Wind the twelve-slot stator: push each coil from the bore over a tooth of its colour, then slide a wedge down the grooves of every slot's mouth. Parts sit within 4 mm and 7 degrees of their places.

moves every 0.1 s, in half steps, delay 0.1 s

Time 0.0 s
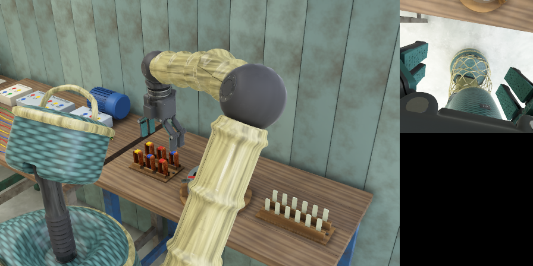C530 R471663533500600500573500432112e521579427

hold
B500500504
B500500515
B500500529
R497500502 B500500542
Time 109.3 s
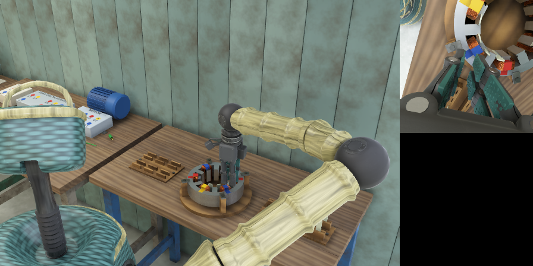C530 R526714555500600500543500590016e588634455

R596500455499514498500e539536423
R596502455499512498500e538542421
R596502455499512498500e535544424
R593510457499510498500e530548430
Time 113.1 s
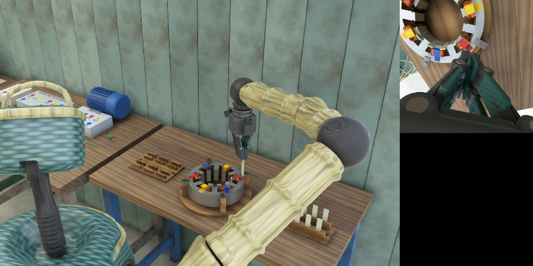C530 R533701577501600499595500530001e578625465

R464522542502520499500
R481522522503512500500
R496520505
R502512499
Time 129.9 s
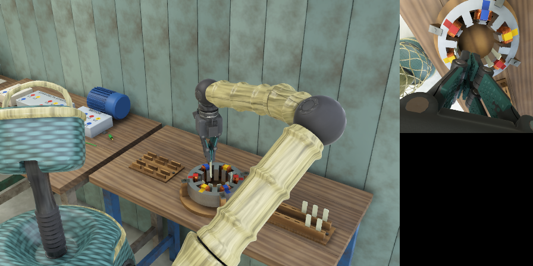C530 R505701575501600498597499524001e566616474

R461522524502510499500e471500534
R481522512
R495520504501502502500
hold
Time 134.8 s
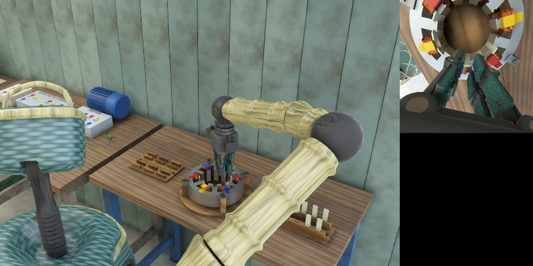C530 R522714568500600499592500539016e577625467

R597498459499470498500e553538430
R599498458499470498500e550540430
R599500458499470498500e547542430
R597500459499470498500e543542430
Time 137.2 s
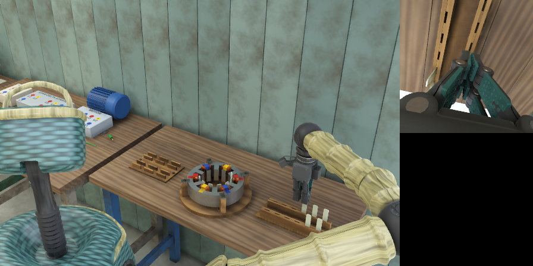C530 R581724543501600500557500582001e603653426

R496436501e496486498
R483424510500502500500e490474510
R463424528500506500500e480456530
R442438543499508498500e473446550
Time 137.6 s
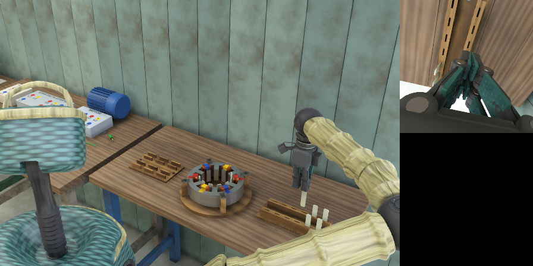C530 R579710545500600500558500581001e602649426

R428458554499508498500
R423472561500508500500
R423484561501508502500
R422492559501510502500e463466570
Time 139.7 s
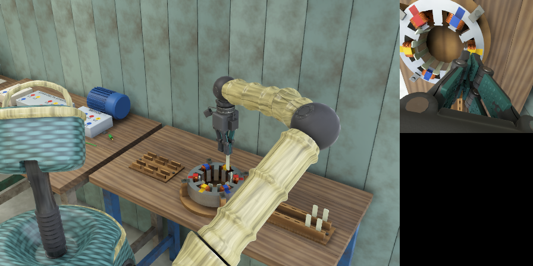C530 R521706591501600499576500565001e566625483

R499512498
R499516498
R498516497
R498522497
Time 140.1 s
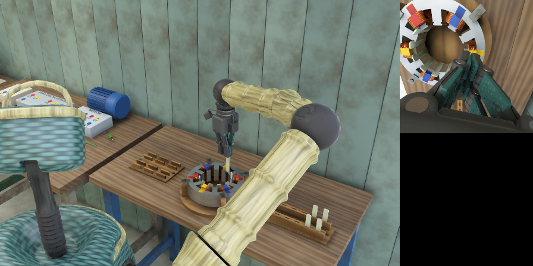C530 R521709590501600499576500565001e566625483

R500528500
R501534502e506518505
R500538500e508520507
R500536500
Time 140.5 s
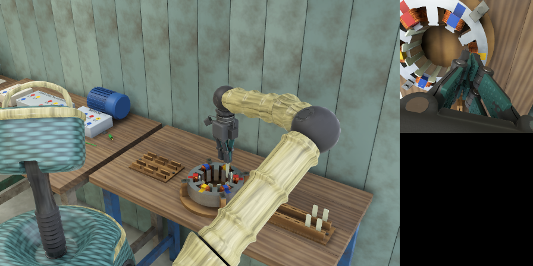C530 R522716590501600498576500564001e567628484

R500532500
R497524500
R500516500
R500506500
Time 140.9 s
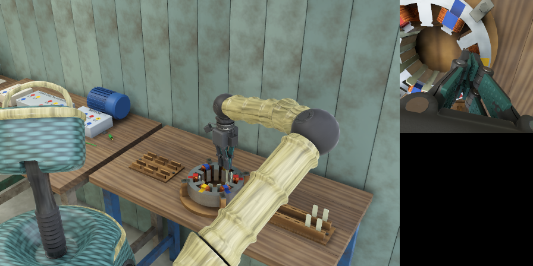C530 R521722590501600499576500565001e568630486

hold
hold
R500498500502500499510
hold
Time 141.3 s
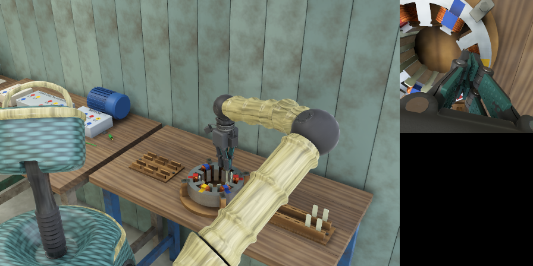C530 R522723590501600499576500565002e568630486

R499500498500500500500
hold
R500494500
R500482500
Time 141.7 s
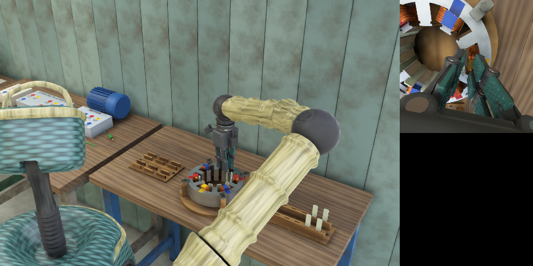C530 R522723590501600499576500564016e568630486

R509468488500498500500
R527460470500496500500e527492460
R547466450500496500500e544498439
R562482433500494500500e553504425
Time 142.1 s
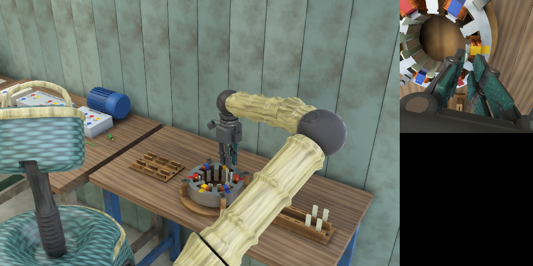C530 R528715584501600500575500566016e573628477

R567494427500492500500e557510417
R569496425498490501500e557516417
R571498424498490501500e555522416
R571500424499490498500e552526413
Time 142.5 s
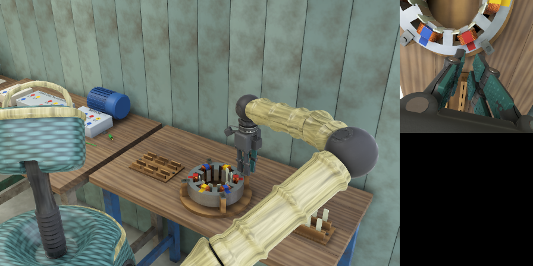C530 R541714570500600500571500571016e582630463

R571500424499490498500e548530414
R571498424498490501500e545534411
R569498425500490500500e543542410
R571500424499490498500e541548412
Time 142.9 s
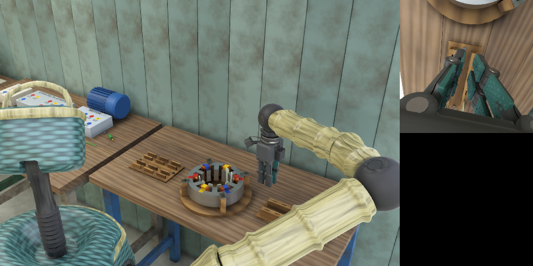C530 R556714553500600500565500576016e594637443

R571500424499490498500e537552412
R569500425497492500500e532558413
R567506427497494500500e529566418
R564516432499494498500e525572424
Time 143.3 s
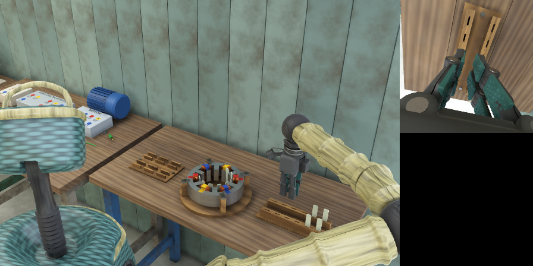C530 R572714536500600500560500580016e602650422

R549530448499494498500
R528542471
R512540489
R500526497
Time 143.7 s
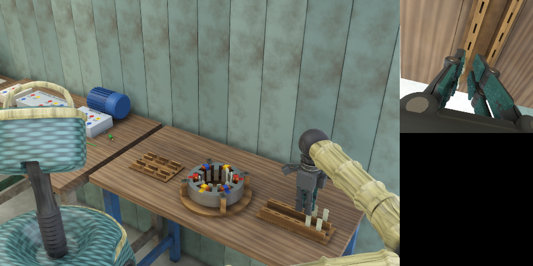C530 R581722526500600500557500582016e606664409

R497514500
hold
hold
hold
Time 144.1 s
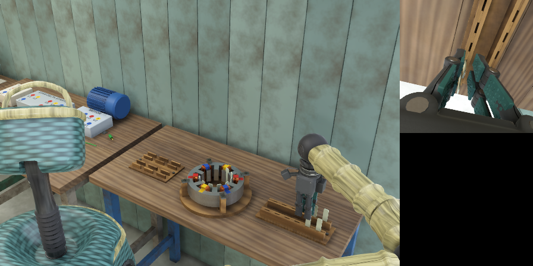C530 R581725526500600500557500582016e607665409

hold
R497498500500500500484
hold
hold
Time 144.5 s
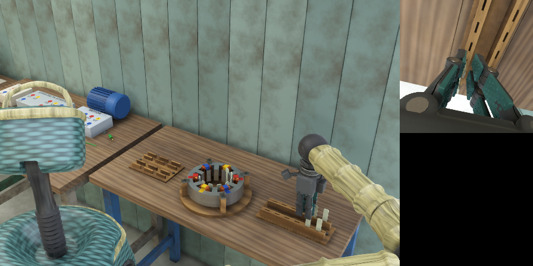C530 R581725526500600500557500582004e607665409

hold
R498492501
R500480500
R497460500500504500500
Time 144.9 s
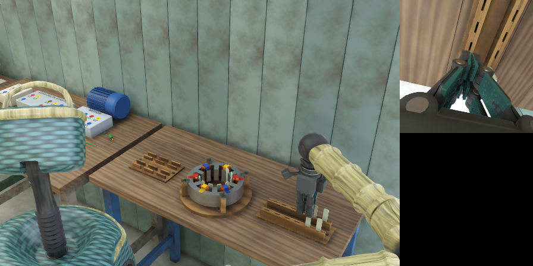C530 R581724526500600500557500582001e607665409

R494434502500510500500
R481420514499518498500
R458424531499526498500e483436540
R438440547500532500500
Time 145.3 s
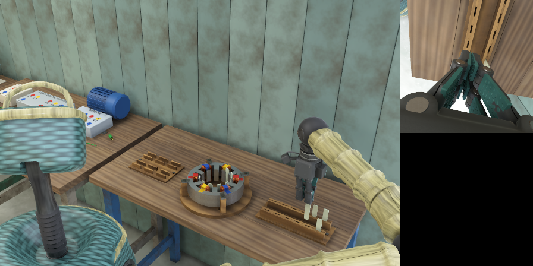C530 R578710528501600500565500576001e605658411

R424458555500534500500
R419474559500534500500
R420486560503532500500e464436572
R419494561503534500500e464446575
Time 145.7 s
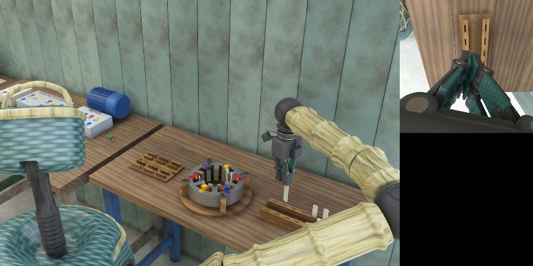C530 R562701541501600499583500556001e599641425

R416498561501534502500e461448577
R416500561501534502500e455450579
R417500560501534502500e452454576
R417500560501534502500e447456575
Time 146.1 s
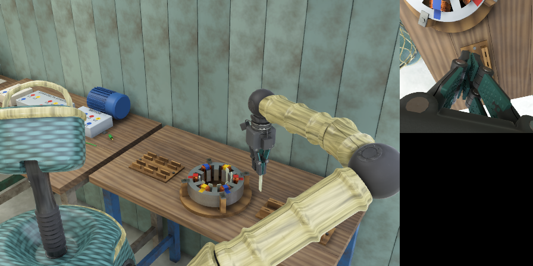C530 R544701554501600499594500533001e589629442

R417502560502534499500e444460575
R417500560502534499500e443464573
R418500557501532502500e441468572
R418500557501534502500e439470571
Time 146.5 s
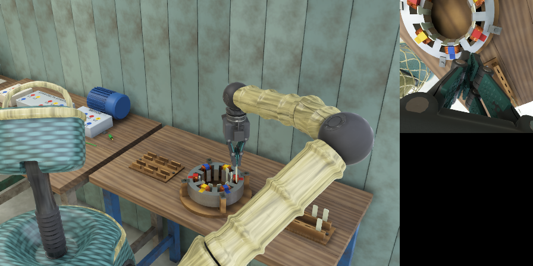C530 R526701567501600499600499508001e577619460

R419502559503534500500e433474571
R421500557503534500500e434478565
R424500552500534500500e436482561
R436506545500530500500e442486553
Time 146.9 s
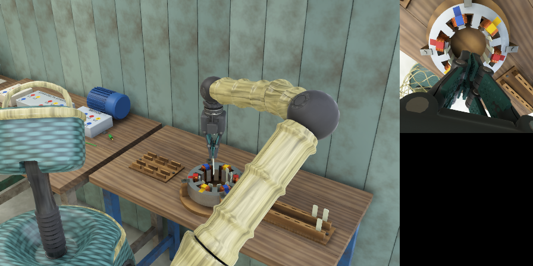C530 R509701580501600499598499482001e562613475

R454518535503524500500e457494540
R473524520503516500500e476502525
R489522506
R500514500
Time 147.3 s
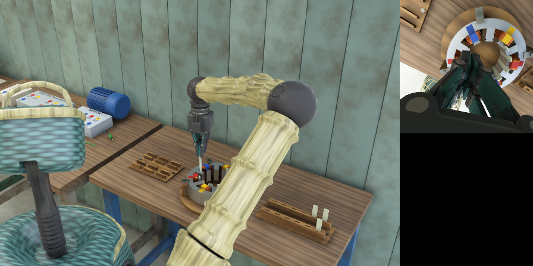C530 R500705587501600499594499466001e552612485

hold
hold
R499500498
hold
R497502500
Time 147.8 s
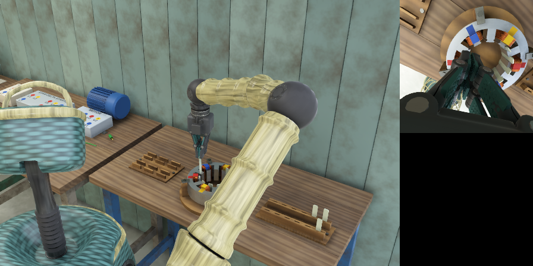C530 R500706587501600499594499466001e552612486

R494506502
R496512501
R499516498
R502520496
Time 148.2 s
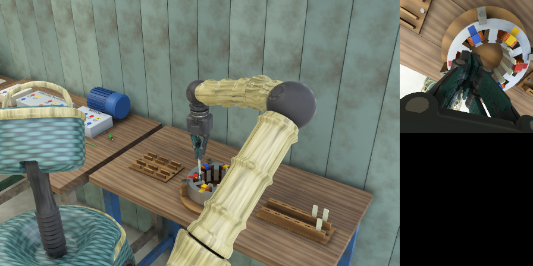C530 R499708587501600499594499466001e551612486

R502526499
R498532501
R500536500e504516512
R500536500e507516510
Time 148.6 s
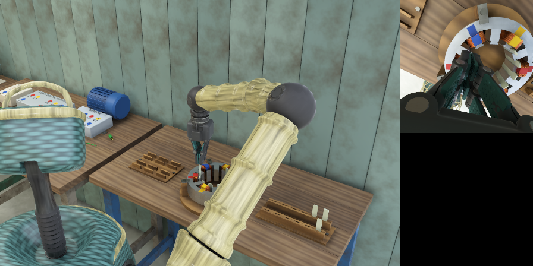C530 R500714587501600499594499466001e552614488

R500534500e504514509
R499528498
R499520498
R500510500
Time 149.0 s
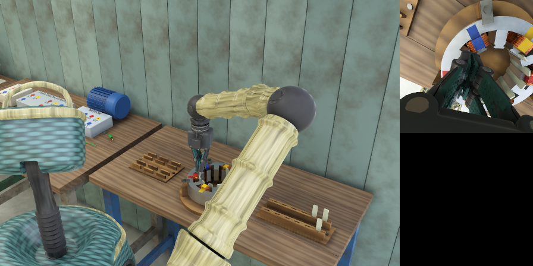C530 R500721586501600499594499466001e552617490

R500504500
hold
hold
R499500498500502500510
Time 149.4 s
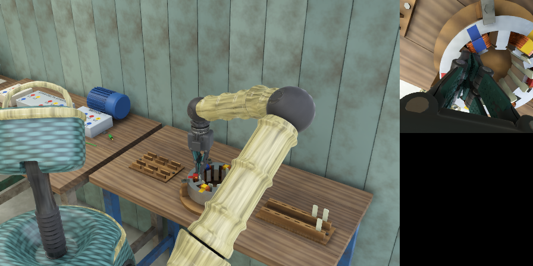C530 R500723586501600499594499466001e552617490

hold
hold
hold
R501498502500498500500
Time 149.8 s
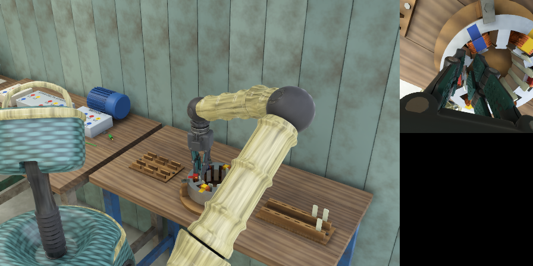C530 R500723586501600499594499466016e552617490

R500488500500496500500
R503474498500492500500
R525462486500480500500
R551462472500468500500e551504454
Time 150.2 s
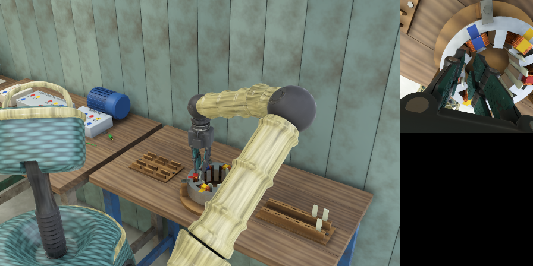C530 R501719586501600499596499471016e553616489

R574474459500466500500e568516441
R588488454500466500500e572520433
R591496451500464500500e571524431
R592498449497464500500e568528431
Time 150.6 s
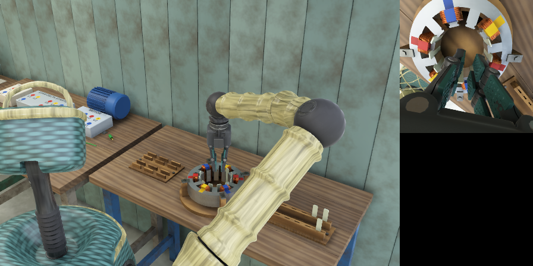C530 R518714577500600500600500497016e566619476

R593500450497466500500e564532429
R591500451500466500500e561534429
R593500450500464500500e557536427
R593498450499464498500e553538428
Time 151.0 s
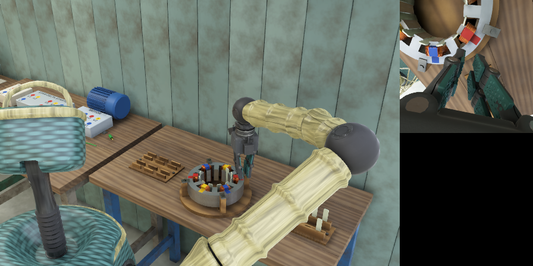C530 R541714564500600500596500528016e584628456

R591500451499466498500e549540428
R591500451499466498500e546542428
R592498449499466498500e541544429
R593498450499466498500e539546428
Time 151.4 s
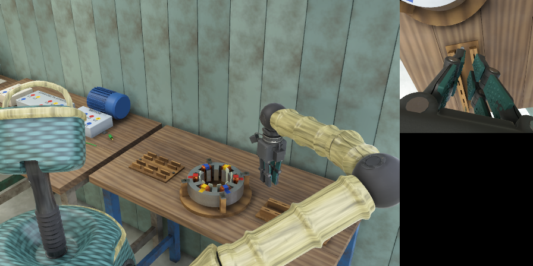C530 R559714554500600500587500550016e593635443

R591498451499466498500e534548432
R591502451499464498500e529550433
R587510452499464498500e526552438
R576522458499468498500e523552450
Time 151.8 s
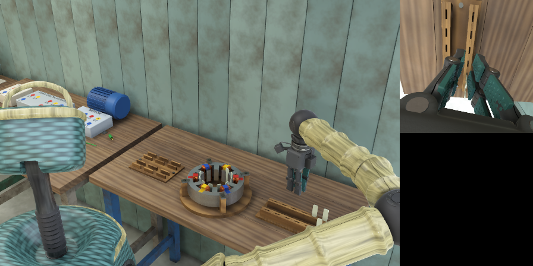C530 R579715543500600500570500571016e601647427

R551534474499476498500
R524544489499484498500
R508538497499492498500
R499522498
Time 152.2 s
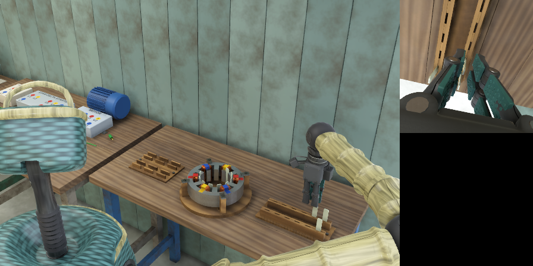C530 R589724538500600499557500582016e604656419

hold
R498500501
R498500501
hold
